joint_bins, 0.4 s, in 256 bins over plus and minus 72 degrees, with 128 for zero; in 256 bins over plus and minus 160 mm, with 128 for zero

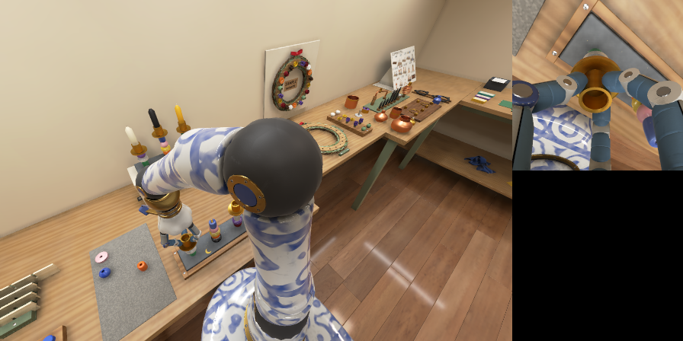R joints 31 4 50 127 -4 51 102, 370 96 120, 0 -1 -100, 16 -99 1, 20, tips 0 -19 146, 14 5 145, -15 13 146. Torso joints 433. Base. Camera 6 101 682, 58 -43 -69, -60 -80 0

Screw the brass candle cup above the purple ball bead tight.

128 128 128 128 128 128 132 41 128 125 130 130 130 132 126 129 130 128 128 128 128
